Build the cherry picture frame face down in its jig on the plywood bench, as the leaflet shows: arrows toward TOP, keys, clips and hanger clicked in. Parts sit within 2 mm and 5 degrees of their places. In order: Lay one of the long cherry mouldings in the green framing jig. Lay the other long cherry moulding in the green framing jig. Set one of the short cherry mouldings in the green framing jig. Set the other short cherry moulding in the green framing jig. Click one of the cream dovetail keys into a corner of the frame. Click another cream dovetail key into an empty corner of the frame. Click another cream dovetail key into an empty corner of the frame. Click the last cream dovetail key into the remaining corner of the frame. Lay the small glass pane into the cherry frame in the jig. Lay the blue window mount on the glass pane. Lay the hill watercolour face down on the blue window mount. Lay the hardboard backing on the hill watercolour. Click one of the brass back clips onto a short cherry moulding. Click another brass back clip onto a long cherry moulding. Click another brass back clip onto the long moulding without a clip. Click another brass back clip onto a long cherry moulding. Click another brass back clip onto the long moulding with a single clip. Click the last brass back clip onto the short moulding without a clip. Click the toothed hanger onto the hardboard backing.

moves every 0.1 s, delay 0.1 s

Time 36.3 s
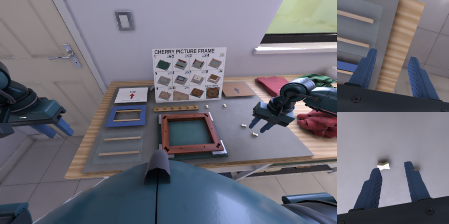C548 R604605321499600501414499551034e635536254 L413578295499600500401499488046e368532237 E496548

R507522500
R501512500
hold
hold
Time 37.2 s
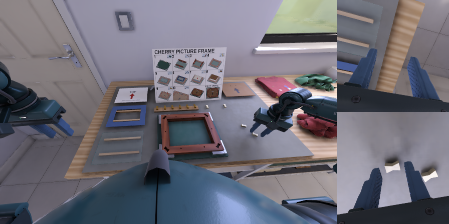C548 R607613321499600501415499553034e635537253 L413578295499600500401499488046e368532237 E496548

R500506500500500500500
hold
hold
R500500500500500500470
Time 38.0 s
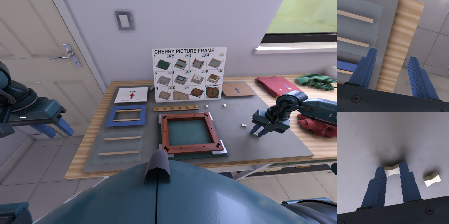C548 R607616321500600501415499552021e635537254 L413578295499600500401499488046e368532237 E496548

R500484500
R497470500
R485465497
R471469495499501500500
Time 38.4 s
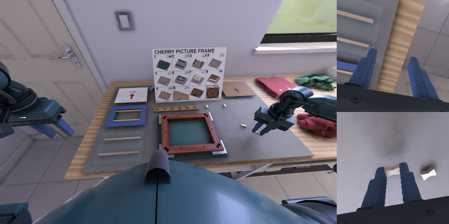C548 R607609321500600501415499552021e635536253 L413578295499600499401499488046e368532237 E496548

R457481492499502500500
R448494490500502500500e496499519
R445500488500503500500e494500525
R443500488500503501500e491501530
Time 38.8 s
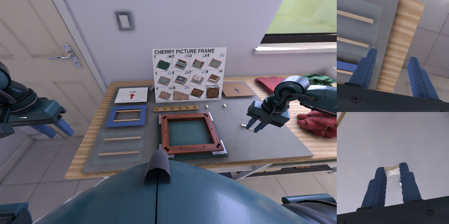C548 R590601318500600501416500554021e634536257 L413579295499600499401499488046e368532237 E496548

R444500488499502501500
R444500489499502501500
R443500489500503500500
R444500489
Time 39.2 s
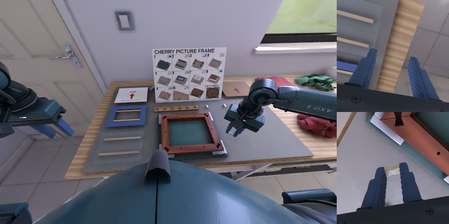C548 R566601312500600500418500557021e629537271 L413578295499600499401499488046e368532237 E496548

R444500488500502501500
R444500488500503501500e463505544
R444500489500503500500e455503545
R444500489500502500500e452505541
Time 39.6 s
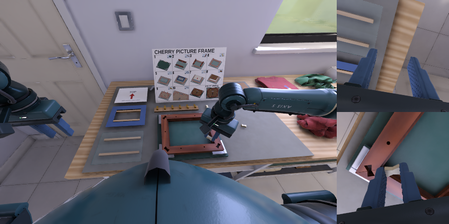C548 R541601307500600501420499560021e615540291 L413578295499600500401499488046e368532237 E496548

R444500489500502501500e448504536
R443500489500503501500e444504532
R444501489
R446502489500502501500
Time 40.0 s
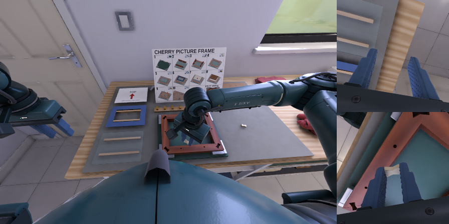C548 R517601302500600500423500563021e592541307 L413578295499600499401499489046e368532237 E496548

R461510492
R477517495500501501500
R491514498
hold
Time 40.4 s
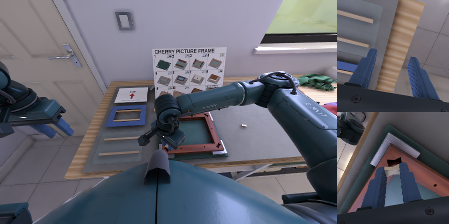C548 R500604298500600500424500565021e574545313 L414578295499600500401499488046e368532237 E496548

hold
hold
hold
R501502500
R501503500
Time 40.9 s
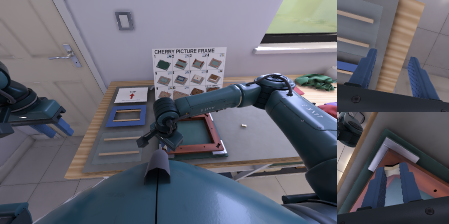C548 R499606298499600500424499565021e574546312 L413578295499600500401499488046e368532237 E496548

R500504500501500500500
R500504501
R500504500
R500503500
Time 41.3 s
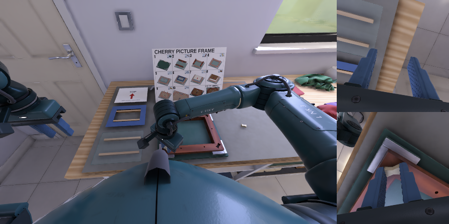C548 R499607298499600501424499565021e574547312 L413578295499600500401499488046e368532237 E496548

R500502500
hold
hold
hold
R500500500500500500510
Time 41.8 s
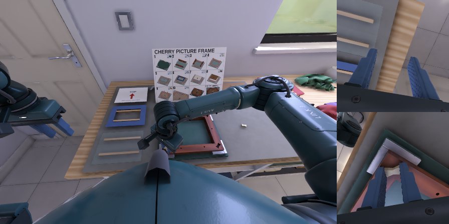C548 R499608298499600501424499565021e574547312 L413578295499600500401499488046e368532237 E496548

R500500500500500500506
hold
hold
R500498500
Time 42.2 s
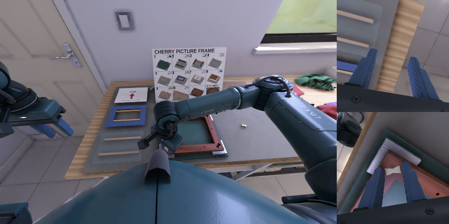C548 R499608298499600501424499565027e574547312 L413578295499600500401499488046e368532237 E496548

R500495500
R500494500
R500496500
R500498500
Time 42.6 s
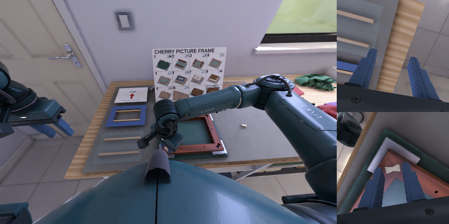C548 R499607298499600501424499565027e574547312 L413578295499600500401499488046e368532237 E496548

hold
hold
R500500500500500500473
hold
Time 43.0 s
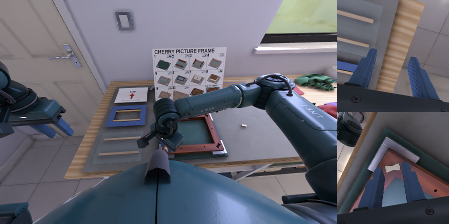C548 R499606298499600501424499565022e574546312 L413578295499600500401499488046e368532237 E496548

R500501500
hold
hold
hold
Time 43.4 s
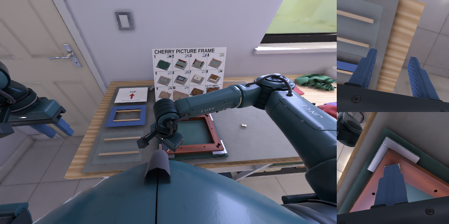C548 R499606298499600501424499565000e574546312 L413578295499600500401499488046e368532237 E496548

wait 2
R500501500
R500505500
R500508500
R500510500
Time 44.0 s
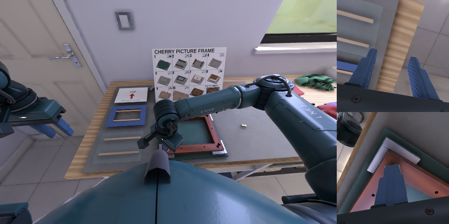C548 R499608298499600501424499565000e574547312 L413578295499600500401499488046e368532237 E496548

R500511500
R500511500
hold
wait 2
R503495503500501500500
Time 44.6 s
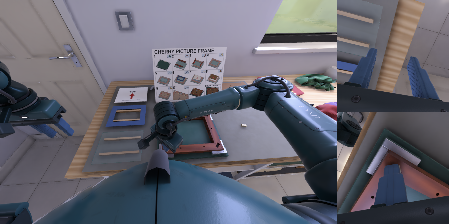C548 R499609298499600501424499565000e573548313 L413578295499600500401499489046e368532237 E496548

R508482509500503500534
R519479524500508500500
R532486537500512500500
R539494545500515500500
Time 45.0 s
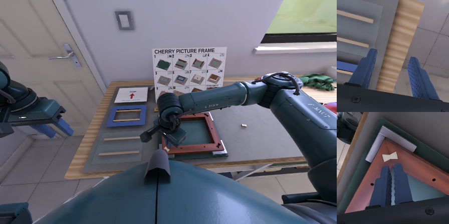C548 R505603305499600500430499571015e583543311 L414578295499600500401499488046e368532237 E496548

R541499547500516500500
R540500546500515500500
R540500547500515500500
R540500547500515500500
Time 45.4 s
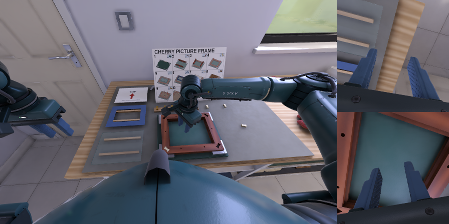C548 R520602323499600500445499584034e594542306 L413578295499600500401499488046e368532237 E496548

R541501547500516499500
R540500546501515499500
R540500547501515500500
R540500547501515500500
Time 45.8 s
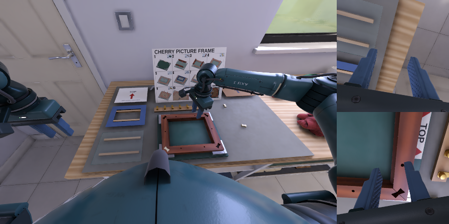C548 R537602343499600500466500594034e601541302 L413578295499600500401499488046e368532237 E496548

R540502546500515500500
R536507542501514499500
R530515536501512499500
R518522522501507500500
